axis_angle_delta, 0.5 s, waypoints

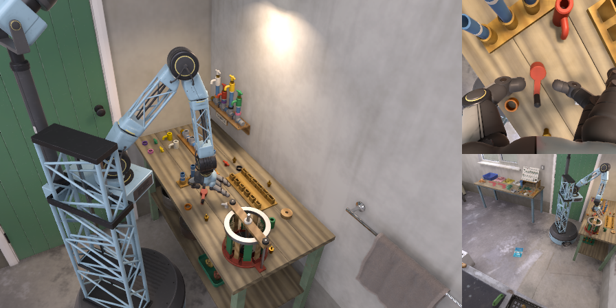R 395 -273 71, 31 19 -93, 35 -93 -7, 48, tips 0 -36 158, 30 124 157, 0 35 160, -30 125 156. Base. Camera -797 -877 1291, 75 29 -59, 40 -92 5

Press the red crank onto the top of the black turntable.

position: 1.1 0.8 -3.7; rotation: 0.73 0.68 -0.03 1.3; gripper: 4.7; thumb: 0.0 0.0 0.0; index: 0.0 0.0 0.0; middle: 0.0 0.0 0.0; ring: 0.0 0.0 0.0
base: 0.0 0.0 0.0
